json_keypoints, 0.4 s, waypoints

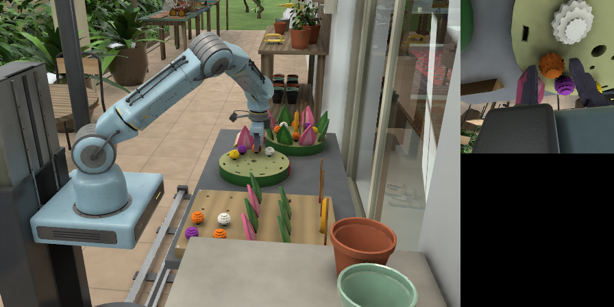R 483 389 43, -1 0 -100, -1 -100 0, 41. Base. Camera 576 -1049 629, -12 91 -40, 99 13 -1
{"arm": {"points": [484.1, 388.5, 162.7, 483.1, 419.4, 42.8, 482.6, 358.4, 42.6]}, "base": [0.0, 0.0, 0.000]}

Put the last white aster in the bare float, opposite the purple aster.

{"arm": {"points": [477.1, 327.5, 203.5, 476.3, 358.5, 83.7, 475.8, 297.5, 83.4]}, "base": [0.0, 0.1, 0.000]}
